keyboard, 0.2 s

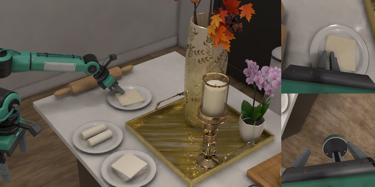R -358 847 905, 0 100 0, -17 0 -99, 110. L -95 1096 1635, 59 78 19, 41 -9 -91, 10. Camera 2033, 0 56 83, 100 1 0

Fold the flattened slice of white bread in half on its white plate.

L> r3 s1 x1
